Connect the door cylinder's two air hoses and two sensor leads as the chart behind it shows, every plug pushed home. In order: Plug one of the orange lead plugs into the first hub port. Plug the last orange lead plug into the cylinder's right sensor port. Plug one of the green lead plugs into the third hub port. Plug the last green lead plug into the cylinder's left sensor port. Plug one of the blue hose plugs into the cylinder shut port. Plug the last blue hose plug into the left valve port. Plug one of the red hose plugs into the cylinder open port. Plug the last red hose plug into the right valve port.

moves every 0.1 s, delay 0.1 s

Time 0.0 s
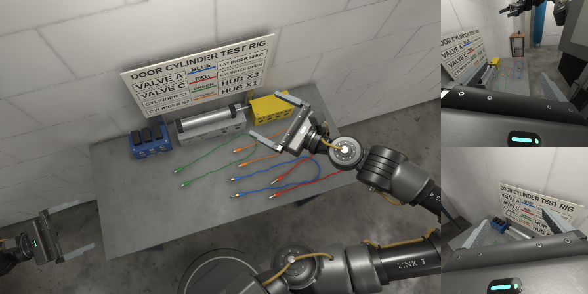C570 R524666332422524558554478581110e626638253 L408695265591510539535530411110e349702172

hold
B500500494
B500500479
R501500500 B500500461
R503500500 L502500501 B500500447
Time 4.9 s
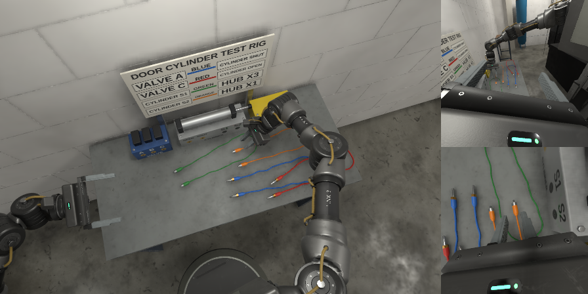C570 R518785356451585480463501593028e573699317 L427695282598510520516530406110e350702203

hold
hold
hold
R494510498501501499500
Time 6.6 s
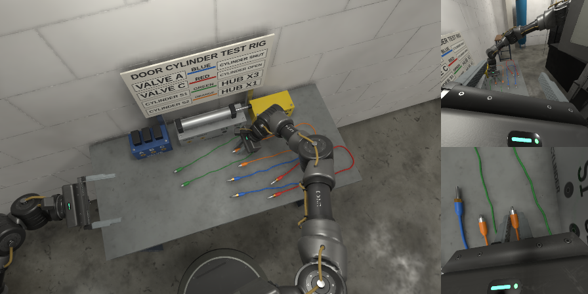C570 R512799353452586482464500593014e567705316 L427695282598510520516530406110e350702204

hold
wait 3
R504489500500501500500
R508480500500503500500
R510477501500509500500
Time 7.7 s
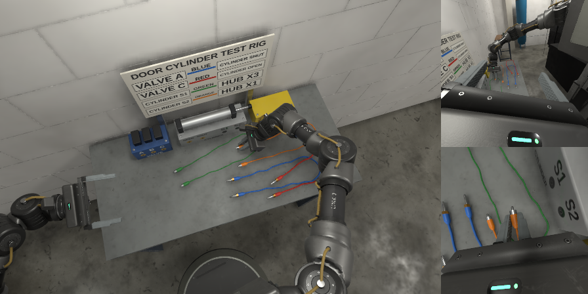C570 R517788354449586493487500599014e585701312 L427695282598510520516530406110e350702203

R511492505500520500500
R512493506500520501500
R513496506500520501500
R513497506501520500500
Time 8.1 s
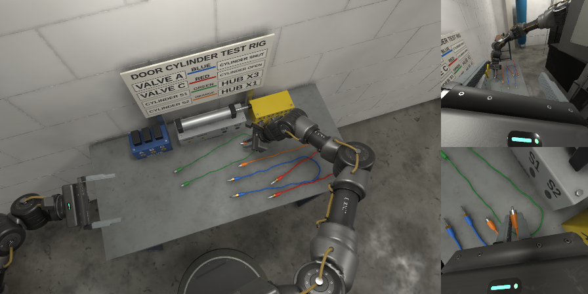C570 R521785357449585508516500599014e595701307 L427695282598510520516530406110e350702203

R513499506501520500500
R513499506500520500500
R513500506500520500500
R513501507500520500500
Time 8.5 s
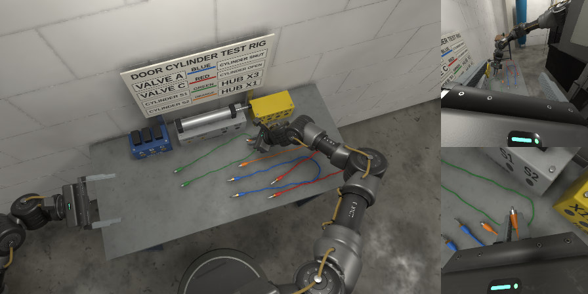C570 R527785359453585523543500590014e601701303 L427695282598510520516530406110e350702203

R513502507500520500500
R514502507500520500500
R514502507501520500500
R514503507500520500500
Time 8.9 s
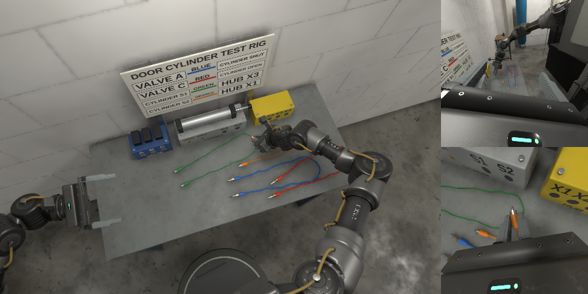C570 R532785363461585535567500574014e604702301 L427695282598510520516530406110e350702203

R514503508500520500500
R514503509500520500500
R514504511501520500500
R513505514500520500500
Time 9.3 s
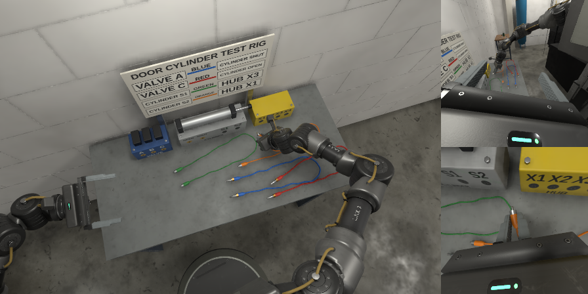C570 R538787366473585545586500552014e604704300 L427695282598510520516530406110e350702203

R512506516500519500500
R508507517500513499500
R505507517500507499500
R502504512
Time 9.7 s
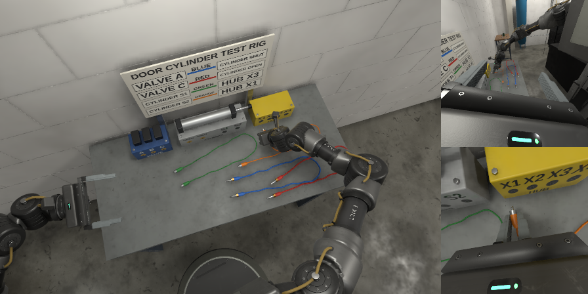C570 R542790373484585550595500531014e599707302 L427695282598510520516530406110e350702203

hold
hold
hold
hold
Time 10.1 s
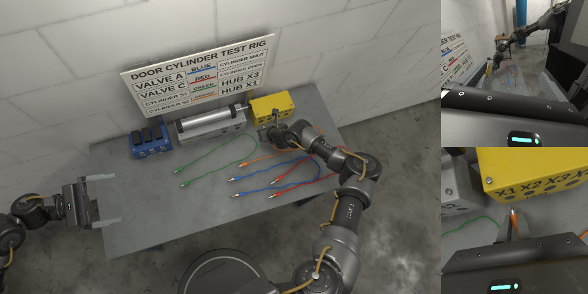C570 R543790375485585550595500530014e598707303 L427695282598510520516530406110e350702203

R499501503
R497502506
R496501508
R497500508
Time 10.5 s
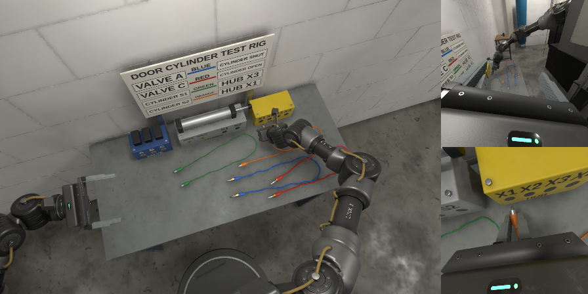C570 R542791377485585550595500530014e597708304 L427695282598510520516530406110e350702203

R497499507
R498500507
R498500507
R498500508
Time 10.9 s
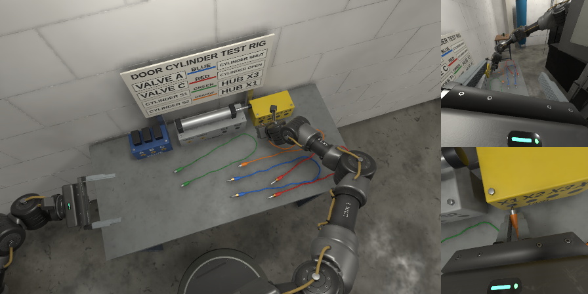C570 R541790380484585550595500530014e594708305 L427695282598510520516530406110e350702204

R497500509
R497500510
R497501511
R497501512
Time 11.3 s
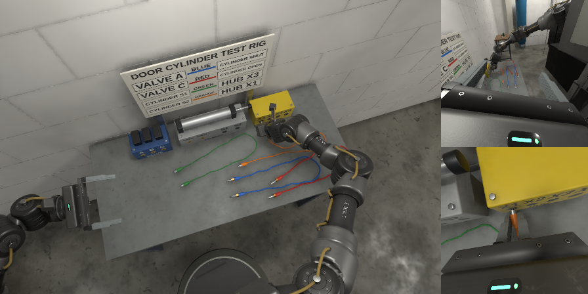C570 R540790381485586549595500531014e592708306 L427695281598510520516530406110e350702204

hold
hold
hold
R499501503
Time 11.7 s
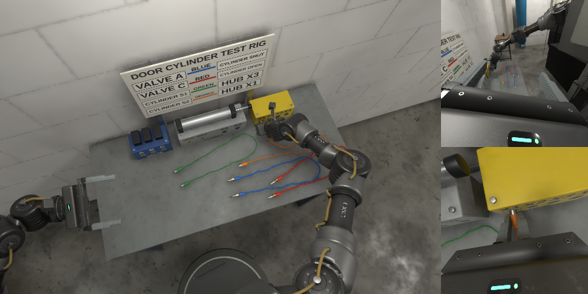C570 R540790382485586549595500530014e591708306 L427695281598510520516530406110e350702204

R501501499
R501500498
R500500498
R500500498
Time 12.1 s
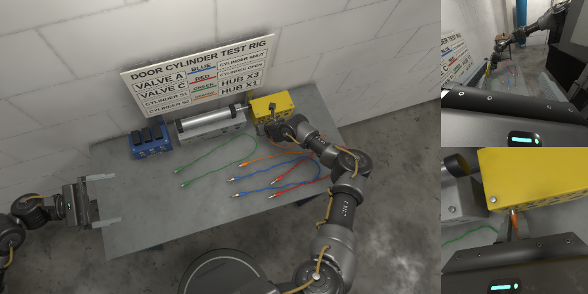C570 R540791382485585550595500530014e593708306 L427695282598510520516530406110e350702203

hold
hold
R500500499499500500515
R500500500
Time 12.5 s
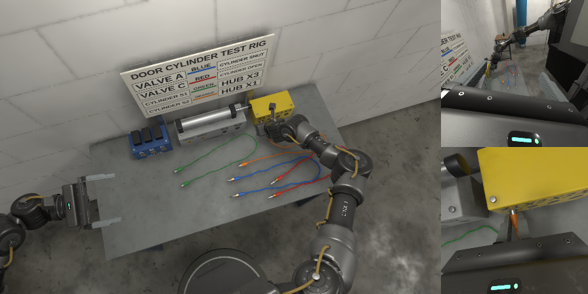C570 R540791382485585550595500530014e593708306 L427695282598510520516530406110e350702203

hold
hold
hold
hold
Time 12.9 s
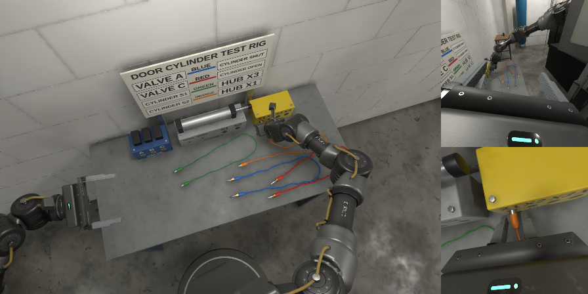C570 R540791381485586549595500530029e593708306 L427695282598510520516530406110e350702203

hold
R501490495
R502479491500499500500
R502473487500494500500
R501474484500489500500
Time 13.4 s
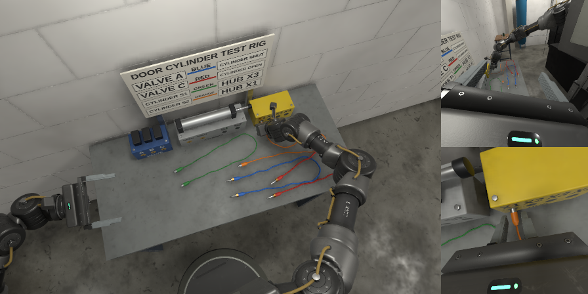C570 R541785379484585549595500531029e597704305 L427695282598510520516530406110e350702203

R499478483500484500500
R496483483500481500500
R494489483500480500500
R494492482500480500500
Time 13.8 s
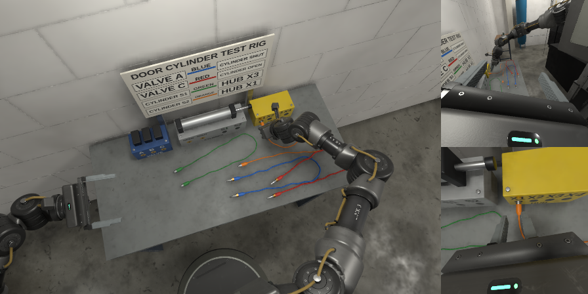C570 R540777372473585545585499552029e604699302 L427695282598510520516530406110e350702203

R494495482499480500500
R494497482499480500500
R493499483500480500500
R494500483500480500500
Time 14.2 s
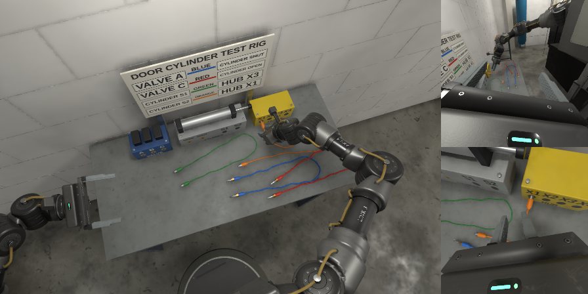C570 R538775365462586535567499574029e608697300 L427695282598510520516530406110e350702203

R494501483500480500500
R493502483499480500500
R493502483499480500500
R493502484500481500500
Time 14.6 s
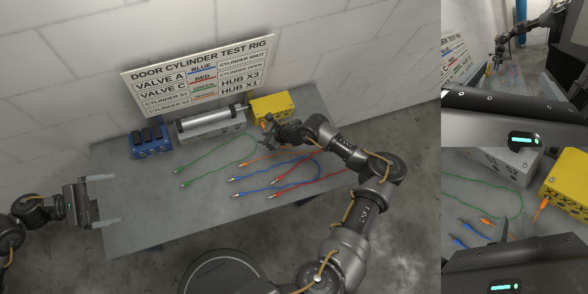C570 R535776358454586523544499590029e608696300 L427695282598510520516530406110e350702203

R493503484500481500500e496496504
R493504483500480500500
R493504484500480500500
R493505483499480500500
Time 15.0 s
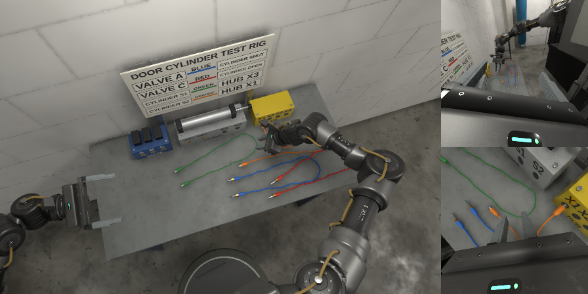C570 R532777351450586510517499599029e606695302 L427695282598510520516530406110e350702203

R493506483499480500500
R493507484500481499500
R492509484500481499500
R491512485500481500500
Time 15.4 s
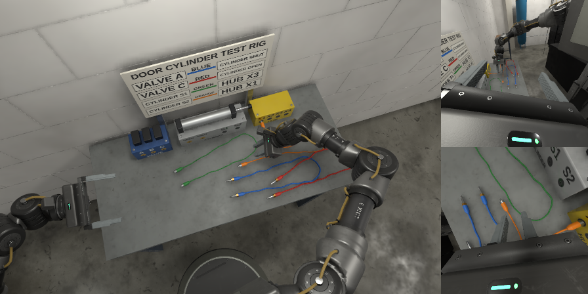C570 R529780344450586495489499599029e601696305 L427695282598510520516530406110e350702203

R491514488500482500500
R492514492500485500500
R495510496500490500500
hold
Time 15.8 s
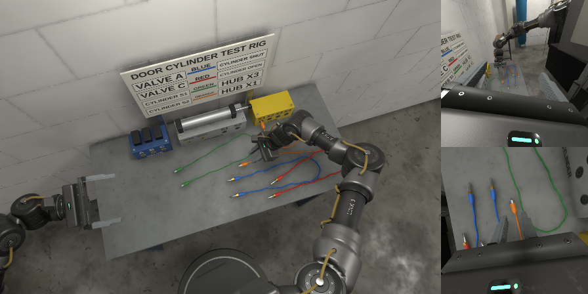C570 R526785340452586483465499594029e595699308 L427695282598510520516530406110e350702203

hold
hold
hold
R494510497499500499500
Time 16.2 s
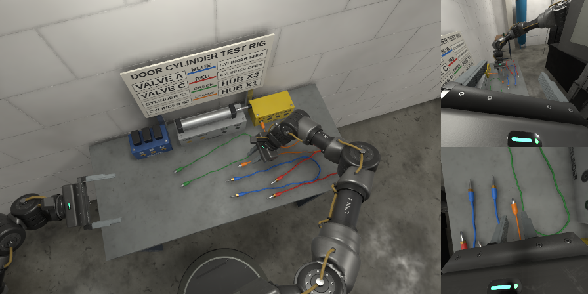C570 R526786340452586482464499593029e594699308 L427695282598510520516530406110e350702203

R488520495499499499500
R484526494
R485524495500499499500
R489520495
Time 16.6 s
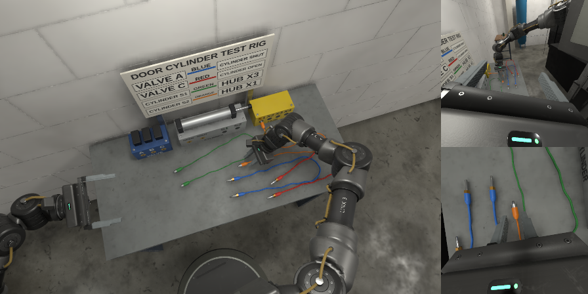C570 R521794338453586481463500593029e588704309 L427695282598510520516530406110e350702203

R492513496
R496506498
hold
hold
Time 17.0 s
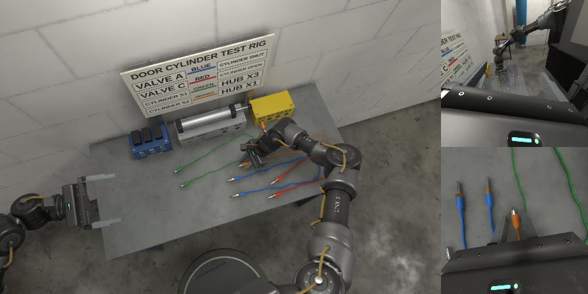C570 R518798337454587481463500593029e586706309 L427695282598510520516530406110e350702203

hold
R500502499499500500472
hold
hold
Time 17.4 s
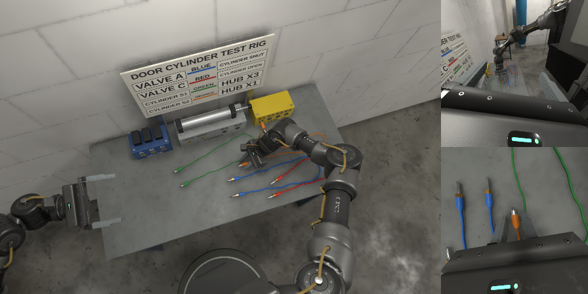C570 R518798337454587481463500593029e586706309 L427695282598510520516530406110e350702203

hold
hold
hold
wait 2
R500492501
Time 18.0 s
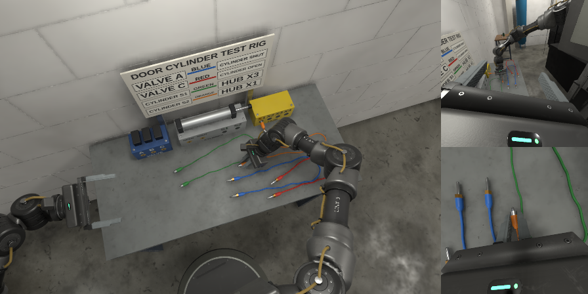C570 R518798337453586481463500593014e586706309 L427695282598510520516530406110e350702203

R500483504500503500500
R499480508500510500500
R499484507500516500500
R499487507500519500500
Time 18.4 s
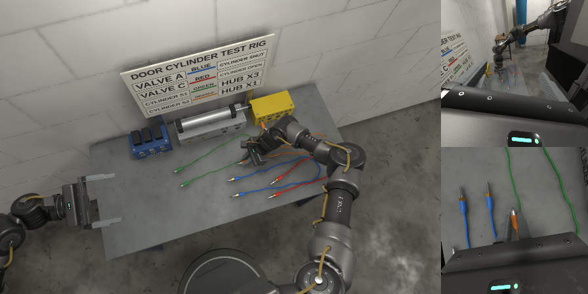C570 R518792339452587485471501596014e590704309 L427695282598510520516530406110e350702203

R499489507500520500500
R499491508500521500500
R499492509500521501500
R499493509500520500500
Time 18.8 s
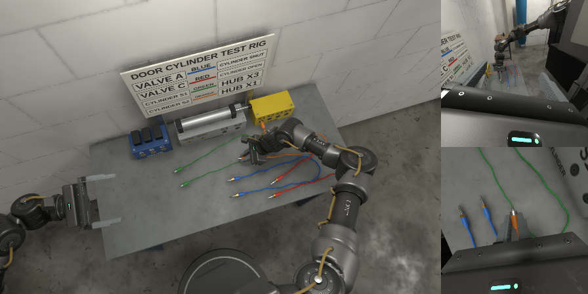C570 R517788342450587499500501600014e596704305 L427695282598510520516530406110e350702203

R499494510501520500500
R500496510501520500500
R500498511500520500500
R500500511500520500500
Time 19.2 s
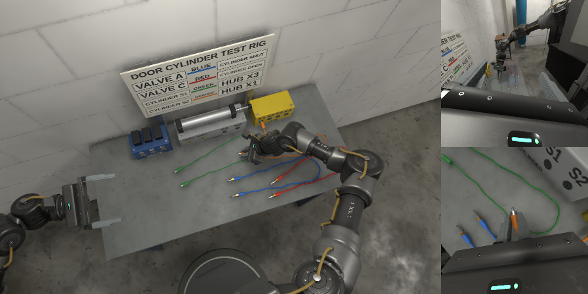C570 R517786346452587514528500596014e599704304 L427695282598510520516530406110e350702203

R500502510500520500500
R501502510501521500500
R501502510501520500500
R501502510500520500500
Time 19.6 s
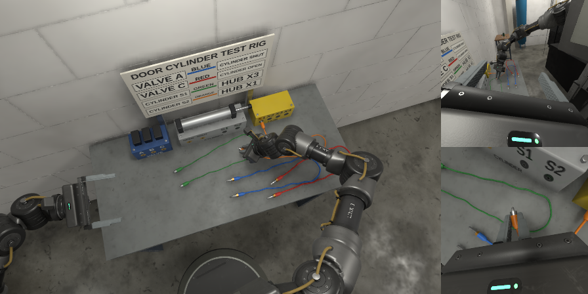C570 R517786351458586528555500583014e598707303 L427695282598510520516530406110e350702203

R500503511500520500500
R500503511500521500500
R500503511500520499500
R501502511500520499500
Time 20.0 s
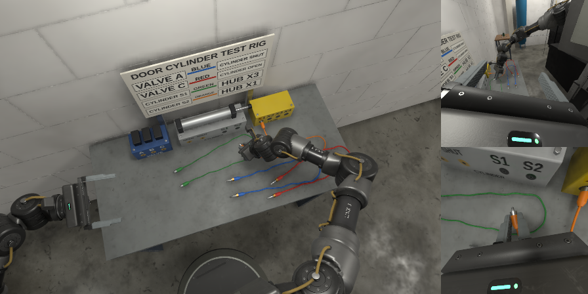C570 R518788355467586538577501564014e594709304 L427695282598510520516530406110e350702203

R500503511501520500500
R500503512501521500500
R499504513500519500500
R497504516500513499500
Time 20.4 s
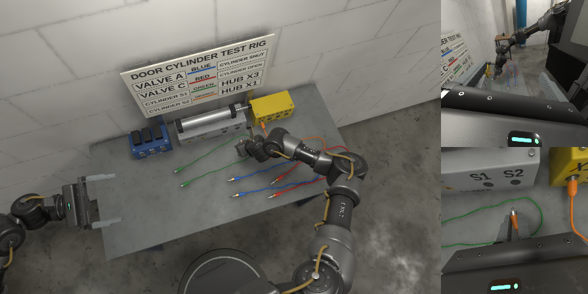C570 R518789360480586546592500539014e588713306 L427695282598510520516530406110e350702203

R497505517500507499500
R497503511
hold
R500499500
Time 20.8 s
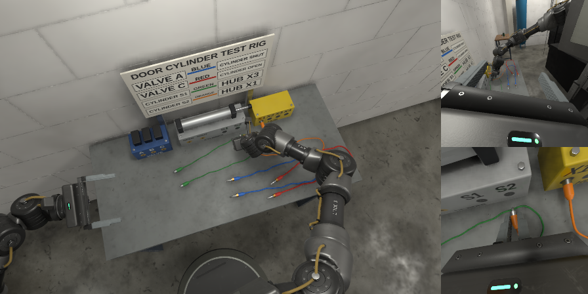C570 R516791365485587548595500531014e583714307 L427695282598510520516530406110e350702203

hold
hold
hold
hold
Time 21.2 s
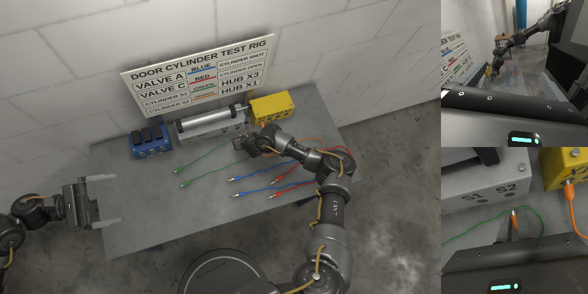C570 R516790365485587548595500531014e583714307 L427695282598510520516530406110e350702203

hold
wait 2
R499498505500501500500
R497497509500501501500
R496497512
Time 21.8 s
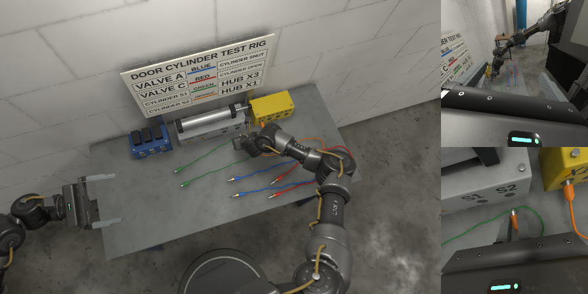C570 R516790367485586548595500530014e582714308 L427695282598510520516530406110e350702203

R496499511
R497500510
R497500508
R497500508
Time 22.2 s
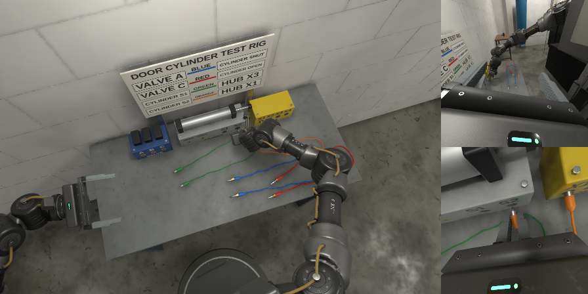C570 R515790371484586548595501530014e579714309 L427695282598510520516530406110e350702203

R498500508
R497500509
R497500510
R497500511
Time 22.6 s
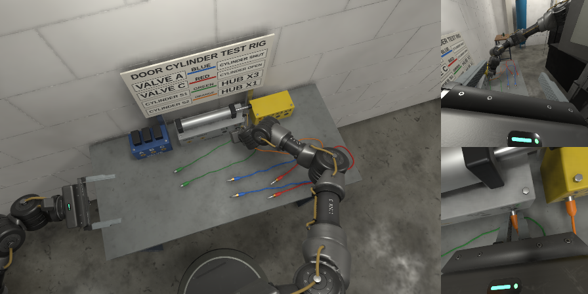C570 R514790373485587547595500530014e577713310 L427695281598510520516530406110e350702203

R497500511
R498500509
hold
hold
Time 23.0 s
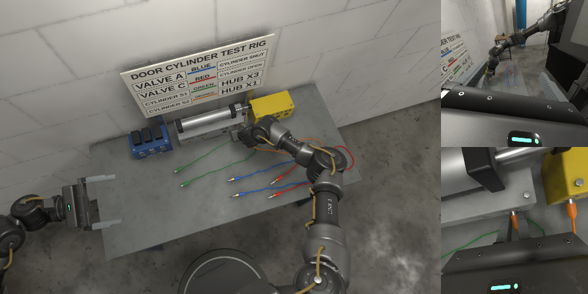C570 R514790374485587546595500530014e576713310 L427694281598510520516530406110e350702203

hold
R499500504
R501500499
R501500498
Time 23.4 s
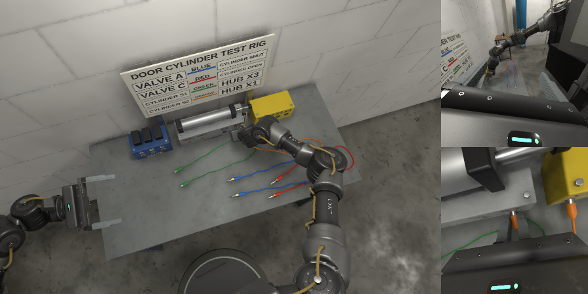C570 R514790374485587547595500530014e577713310 L427695282598510520516530406110e350702203

hold
hold
hold
hold
